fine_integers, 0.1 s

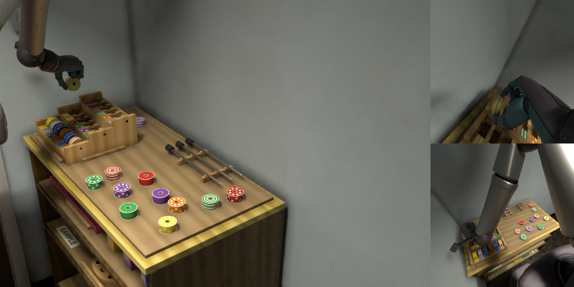R 470 328 190, 25 33 -91, 92 21 33, 27, tips 15 17 125, 16 73 125, 6 44 66, -10 42 58, -22 41 53. Base. Camera -114 -1224 784, 54 70 -46, 79 -61 0
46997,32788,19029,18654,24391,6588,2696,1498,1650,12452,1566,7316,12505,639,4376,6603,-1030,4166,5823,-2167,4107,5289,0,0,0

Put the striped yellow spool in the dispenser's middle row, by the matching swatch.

46911,32700,14163,19383,24327,7332,1201,1570,2218,12336,1621,6716,12420,634,4375,6658,-1050,4180,5790,-2123,4108,5291,-5,-12,0
